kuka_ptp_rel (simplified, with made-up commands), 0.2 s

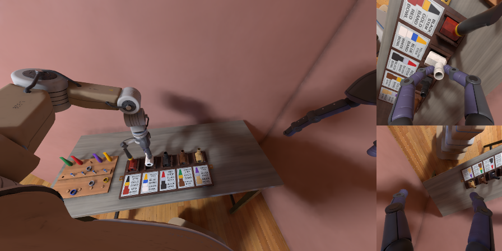R joints 151 18 -121 101 -72 54 75, 345 -193 448, 0 0 -100, 0 100 0, 126, tips 0 -74 146, 0 74 147. L joints 91 47 -112 104 -71 -3 24, 343 340 106, -5 2 -100, 52 85 -2, 16, tips 0 16 145, 0 -16 146. Torso joints 642. Base. Head 20 45. Camera 93 29 654, 66 24 -71, 34 -94 0

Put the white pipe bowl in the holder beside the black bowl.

R: PTP_REL {A1 0.04, A2 0.06, A3 0.05, A4 0.09, A5 -0.01, A6 -0.01, A7 0.05}
L: PTP_REL {A1 -1.60, A2 -0.48, A3 -0.30, A4 -1.18, A5 1.29, A6 -1.00, A7 -0.70}
L: GRIP(0.3)
